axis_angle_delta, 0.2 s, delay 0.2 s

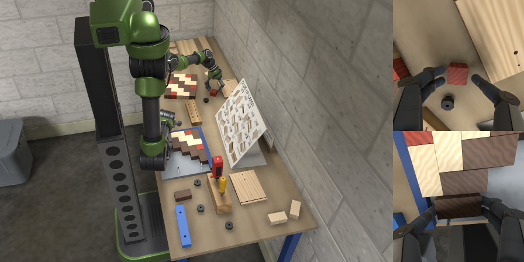R 148 62 61, 1 0 -100, -1 -100 0, 75, tips 0 -46 145, 12 46 147, -12 46 147. L 524 465 44, 0 0 -100, 82 -57 0, 48, tips 0 33 145, 12 -33 147, -12 -32 146. Base. Camera 10 -1201 1345, 17 70 -69, 97 -23 0

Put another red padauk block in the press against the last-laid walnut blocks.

right position: 0.1 -0.1 -1.4; rotation: 0.97 -0.23 -0.10 0.4; gripper: 6.1; thumb: 0.0 0.0 0.0; index: 0.0 0.0 0.0; middle: 0.0 0.0 0.0
left position: 0.0 0.1 -1.5; rotation: 1.00 -0.02 -0.09 0.1; gripper: 2.3; thumb: 0.0 -0.8 0.0; index: 0.0 0.8 0.0; middle: 0.0 0.8 0.0
base: 0.0 0.0 0.0
